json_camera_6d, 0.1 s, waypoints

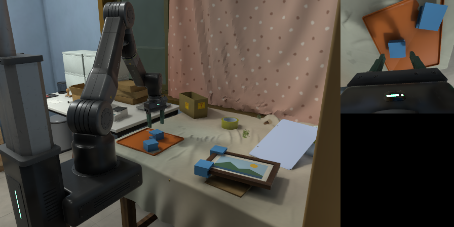R -73 51 1418, 2 95 31, -76 21 -61, 70. Base. Camera 572, -2 -95 -31
{"arm": {"position": [-0.073, 0.051, 1.418], "rotation": [0.650, 0.220, -0.727, -0.759, 0.215, -0.614], "gripper": 0.070}, "base": [0.000, 0.000, 0.000]}

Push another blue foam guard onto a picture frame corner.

{"arm": {"position": [-0.074, 0.053, 1.420], "rotation": [0.645, 0.226, -0.730, -0.764, 0.214, -0.609], "gripper": 0.070}, "base": [0.000, 0.000, 0.000]}
